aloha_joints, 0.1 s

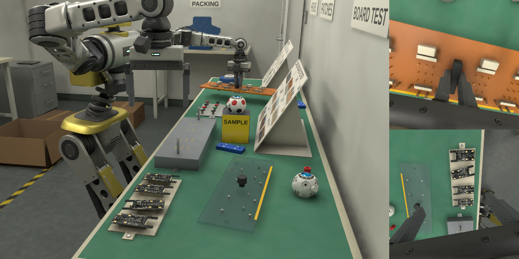R joints 136 59 -128 70 -70 100 -105, 460 -459 1079, 0 0 -100, -93 -36 0, 110. L joints 109 87 -117 65 -86 83 -118, 340 648 879, 0 0 -100, 100 -9 0, 14. Torso joints 368. Base. Camera 834 -1162 1291, -36 87 -33, 93 38 0
[1.902, 1.521, -2.049, 1.136, -1.496, 1.445, -2.053, 0.13, 2.368, 1.024, -2.242, 1.228, -1.226, 1.739, -1.841, 1.00, 0.368, 0.000, 0.000, 0.000]

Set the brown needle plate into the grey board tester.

[1.955, 1.613, -1.973, 1.367, -1.586, 1.551, -2.148, 0.08, 2.367, 1.027, -2.242, 1.229, -1.227, 1.738, -1.843, 1.00, 0.368, 0.000, 0.000, 0.000]
